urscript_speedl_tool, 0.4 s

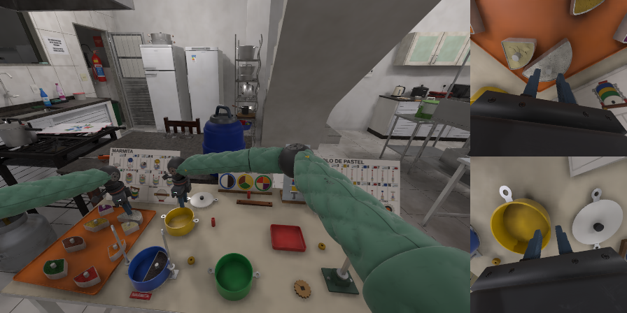R -253 609 679, 0 100 0, 14 0 99, 28. L -514 628 650, 13 99 6, -51 1 86, 32. Base. Camera 697, 0 46 89, 100 -1 0

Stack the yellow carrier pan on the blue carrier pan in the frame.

speedl(in_tool([0.000, 0.000, 0.000, 0.00, 0.00, 0.00]), a=5) # right
rq_move(191) # right
speedl(in_tool([0.007, -0.002, 0.044, -0.01, 0.00, 0.01]), a=5) # left
rq_move(254) # left
set_base([0.000, 0.000, 0.000])
